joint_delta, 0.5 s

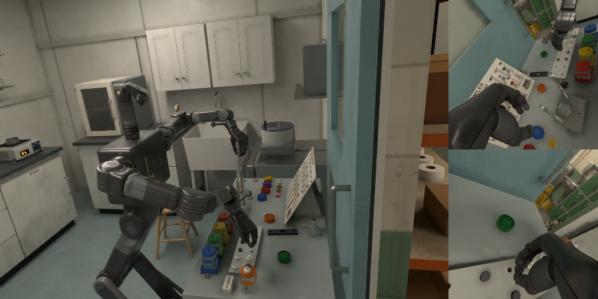R joints 77 10 -108 89 46 -92 129, 466 -35 63, 0 0 -100, 77 -64 0, 11, tips 15 31 124, 24 56 126, 7 58 125, -9 40 61, -21 39 55. L joints 69 99 -63 113 112 -62 -29, 352 416 303, 0 0 -100, -77 64 0, 27, tips 15 -26 125, 24 -67 125, 6 -68 125, -10 -40 66, -21 -39 60. Torso joints 369. Base. Camera 704 -1139 867, -25 91 -32, 97 23 -10

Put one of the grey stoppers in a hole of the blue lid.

R560650498818528381606489t501505499i499497499m500498499r499501498l500501499 L499500499500500502499501t500500500r500500500l500500500 B500500500
